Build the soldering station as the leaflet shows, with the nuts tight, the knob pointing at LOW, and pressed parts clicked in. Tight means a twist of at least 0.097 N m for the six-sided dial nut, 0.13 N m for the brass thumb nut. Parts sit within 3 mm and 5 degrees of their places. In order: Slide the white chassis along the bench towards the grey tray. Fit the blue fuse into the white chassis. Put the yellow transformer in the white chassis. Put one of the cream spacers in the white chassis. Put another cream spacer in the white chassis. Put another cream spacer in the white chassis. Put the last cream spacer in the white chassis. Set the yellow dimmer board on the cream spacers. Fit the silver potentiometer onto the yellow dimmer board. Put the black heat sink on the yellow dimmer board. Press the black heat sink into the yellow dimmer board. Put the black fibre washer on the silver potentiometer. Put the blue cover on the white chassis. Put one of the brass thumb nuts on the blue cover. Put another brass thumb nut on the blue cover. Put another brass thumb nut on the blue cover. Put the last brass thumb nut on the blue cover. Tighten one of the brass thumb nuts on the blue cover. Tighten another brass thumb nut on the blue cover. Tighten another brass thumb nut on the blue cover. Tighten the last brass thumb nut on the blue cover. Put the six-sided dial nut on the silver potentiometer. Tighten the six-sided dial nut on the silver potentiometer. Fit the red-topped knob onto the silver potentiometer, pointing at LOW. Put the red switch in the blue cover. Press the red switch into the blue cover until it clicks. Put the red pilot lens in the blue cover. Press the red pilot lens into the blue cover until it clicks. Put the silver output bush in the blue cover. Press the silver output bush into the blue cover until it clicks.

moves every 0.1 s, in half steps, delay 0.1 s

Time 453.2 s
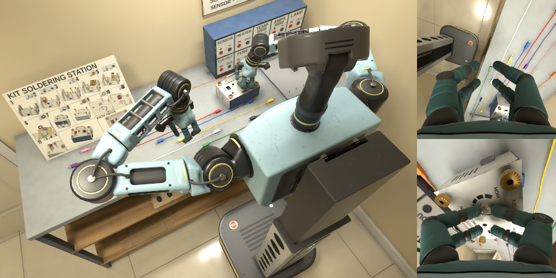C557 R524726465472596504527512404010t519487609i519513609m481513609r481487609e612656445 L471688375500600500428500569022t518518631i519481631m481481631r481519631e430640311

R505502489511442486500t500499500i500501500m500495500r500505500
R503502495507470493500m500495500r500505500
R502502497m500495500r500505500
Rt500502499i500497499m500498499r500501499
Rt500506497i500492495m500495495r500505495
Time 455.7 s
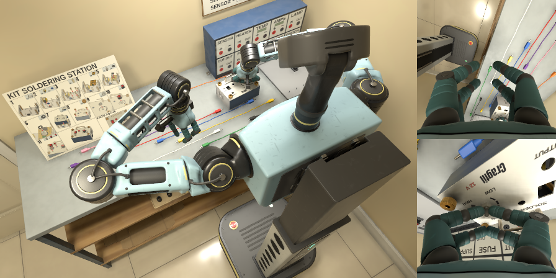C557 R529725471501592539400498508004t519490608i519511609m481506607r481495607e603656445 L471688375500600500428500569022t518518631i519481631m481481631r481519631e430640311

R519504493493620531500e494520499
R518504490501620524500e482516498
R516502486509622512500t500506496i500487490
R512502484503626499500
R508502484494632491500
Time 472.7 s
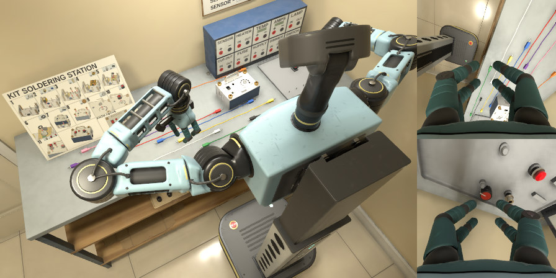C557 R627730510521591534415500553032t519476631i519524631m481524631r481475631e650658426 L471688375500600500428500569022t518518631i519481631m481481631r481519631e430640311

R501536498
R501526498
hold
hold
Rt500505500i500495500m500495500r500506500
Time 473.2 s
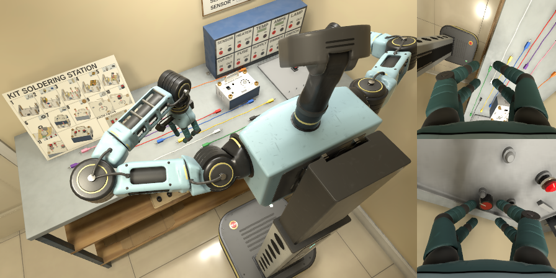C557 R627736510521591534415500553032t519476631i519524631m481524631r481475631e648659427 L471688375500600500428500569022t518518631i519481631m481481631r481519631e430640311

hold
Rt500505500i500495500m500495500r500506500
Rt500505500i500495500m500495500r500506500
Rt500505500i500495500m500495500r500506500
Rt500501500i500499500m500495500r500506500
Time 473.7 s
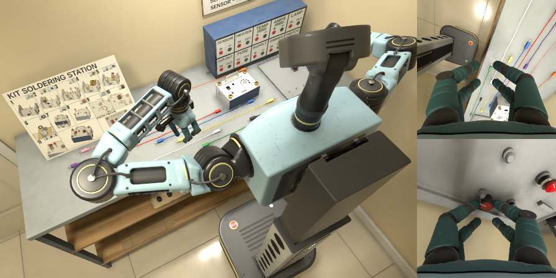C557 R627736510521591534415500553020t519482631i519519631m481517631r481483631e648659427 L471688375500600500428500569022t518518631i519481631m481481631r481519631e430640311

Rm500495500r500506500
Ri500500499m500495500r500506500
Rm500495500r500506500
Rm500495500r500506500
Rm500495500r500505500
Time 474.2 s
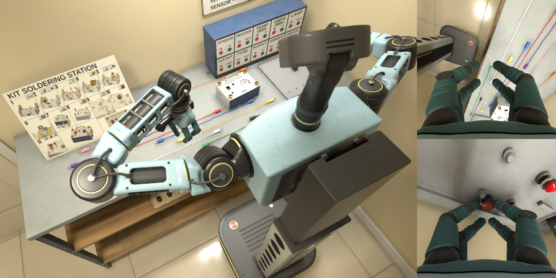C557 R627736510521591534415500553021t519482632i519520631m481510631r481492631e648659427 L471688375500600500428500569022t518518631i519481631m481481631r481519631e430640311

Rm500495500
Rt500506498i500493498m500494497r500506497
Rt500513495i500482493m500484491r500517490
Rt500519491i500473487m500476484r500526483
Rt500518492i500471486m500475484r500526483
Rm500475484
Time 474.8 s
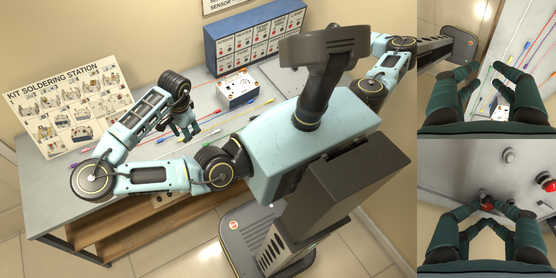C557 R627736510521591534415500553017t519485630i519518631m481506630r481496631e648659427 L471688375500600500428500569022t518518631i519481631m481481631r481519631e430640311

hold
hold
R501482498
R499462497
R494440494
R485428490500502500500
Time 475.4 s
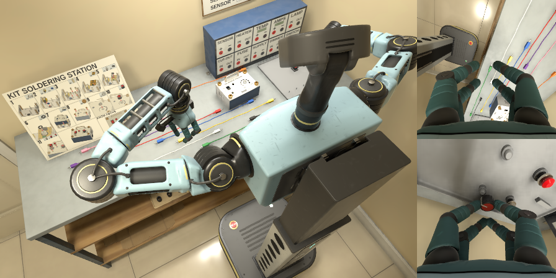C557 R627733510521591534415500553016t519486630i519518631m481506630r481496630e649659427 L471688375500600500428500569022t518518631i519481631m481481631r481519631e430640311

R462438481500506500500
R438452471500512500500
R412470459500516500500
R388476449500520500500e467494531
R365478440500524500500e450494542
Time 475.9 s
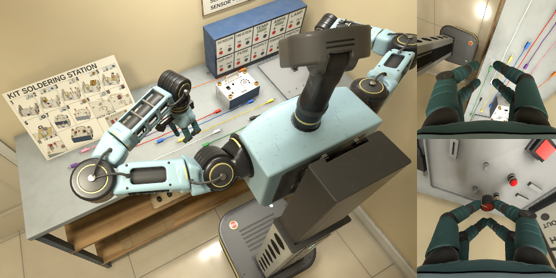C557 R617723506523591533418500558016t519486630i519518631m481506630r481496630e649657427 L471688375500600500428500569022t518518631i519481631m481481631r481519631e430640311

R351478433500528500500e436492550
R336478426500530500500e417496557
R328478421500532500500e398498561
R323478418500532500500e379498562
R321476417500532500500e364498556
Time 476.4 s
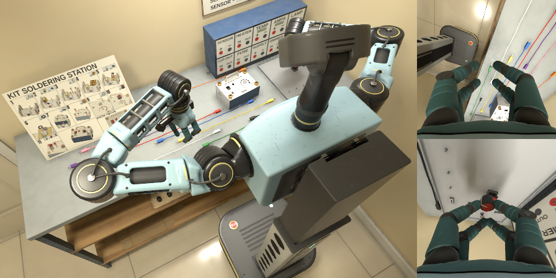C557 R586719492530591528431500573016t519486630i519518631m481506630r481496630e637656436 L471688375500600500428500569022t518518631i519481631m481481631r481519631e430640311

R324476419500532500500e356498547
R328476421499532502500
R339478426499530502500
R352480431499528502500
R371482439499524502500
